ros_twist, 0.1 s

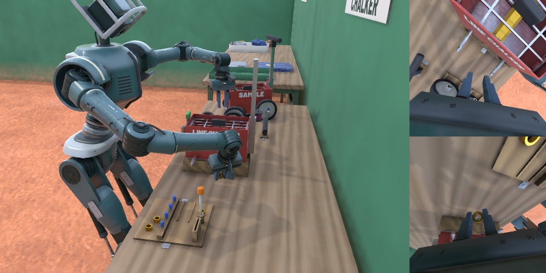R 505 -95 831, -24 42 -87, -81 -58 -5, 22. L 422 325 972, 5 -9 -100, -87 -50 0, 24. Base. Camera 734 -1207 1459, -23 89 -38, 97 25 0

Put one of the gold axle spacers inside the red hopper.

right_twist: {linear: {x: 0.071, y: 0.108, z: -0.001}, angular: {x: 0.53, y: 0.22, z: -1.04}}
right_gripper: {position: 0.000}
left_twist: {linear: {x: 0.000, y: 0.000, z: 0.000}, angular: {x: 0.00, y: 0.00, z: 0.00}}
left_gripper: {position: 0.024}
cmd_vel: {linear: {x: 0.000, y: 0.000}, angular: {z: 0.00}}
